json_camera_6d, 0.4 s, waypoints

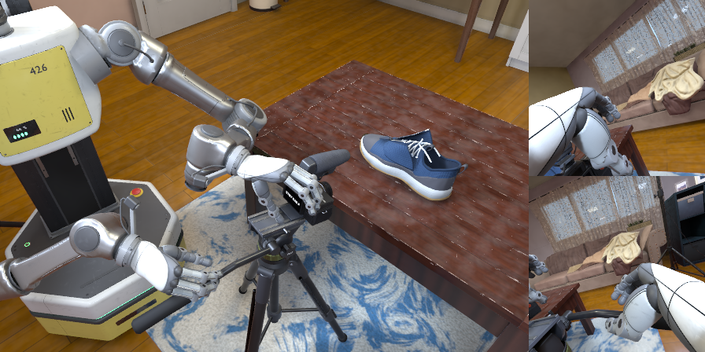R -110 188 824, 80 20 57, 45 44 -78, 33, tips 15 28 134, 25 77 135, 7 77 135, -11 73 132. L 64 74 832, 54 81 22, -74 33 58, 74, tips 11 -2 135, 25 -91 135, 6 -94 135, -11 -92 131. Camera 1331, -2 -73 -68
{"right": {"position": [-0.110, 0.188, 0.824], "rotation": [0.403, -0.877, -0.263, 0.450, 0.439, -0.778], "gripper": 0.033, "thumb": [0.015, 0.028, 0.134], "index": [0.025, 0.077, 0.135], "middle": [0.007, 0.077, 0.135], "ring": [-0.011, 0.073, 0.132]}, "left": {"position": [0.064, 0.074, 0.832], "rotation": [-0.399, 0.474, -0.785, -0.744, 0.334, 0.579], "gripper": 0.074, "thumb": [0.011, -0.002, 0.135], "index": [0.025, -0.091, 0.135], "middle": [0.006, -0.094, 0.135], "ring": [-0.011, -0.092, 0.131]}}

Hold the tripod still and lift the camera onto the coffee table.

{"right": {"position": [-0.151, 0.141, 0.847], "rotation": [0.436, -0.842, -0.317, 0.471, 0.514, -0.717], "gripper": 0.053, "thumb": [0.013, 0.017, 0.134], "index": [0.025, 0.085, 0.135], "middle": [0.007, 0.085, 0.135], "ring": [-0.011, 0.085, 0.132]}, "left": {"position": [0.013, 0.020, 0.848], "rotation": [-0.358, 0.176, -0.917, -0.777, 0.489, 0.397], "gripper": 0.071, "thumb": [0.011, -0.006, 0.134], "index": [0.025, -0.092, 0.135], "middle": [0.006, -0.093, 0.135], "ring": [-0.011, -0.092, 0.131]}}
